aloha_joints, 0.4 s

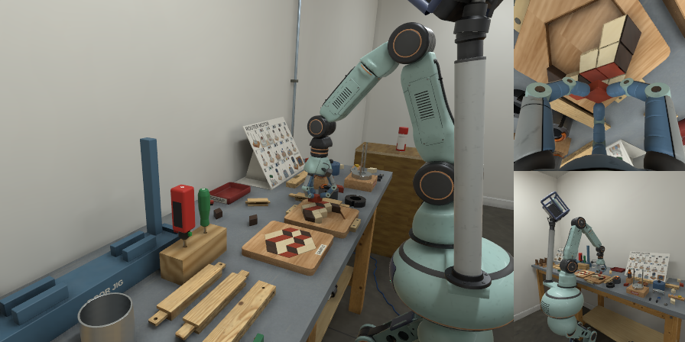R joints 10 4 128 4 38 -23, 333 -55 73, 1 1 -100, 99 17 1, 28, tips 0 -24 132, 18 10 132, -19 11 132. Torso joints 233. Base. Camera 21 1004 487, 44 -85 -29, -89 -46 2
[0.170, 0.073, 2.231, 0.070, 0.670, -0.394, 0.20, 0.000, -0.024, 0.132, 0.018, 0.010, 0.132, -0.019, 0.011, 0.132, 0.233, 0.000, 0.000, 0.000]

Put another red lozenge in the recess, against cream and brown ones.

[0.256, -0.003, 2.376, 0.084, 0.616, -0.324, 0.09, 0.000, -0.022, 0.131, 0.015, 0.009, 0.130, -0.016, 0.009, 0.130, 0.233, 0.000, 0.000, 0.000]
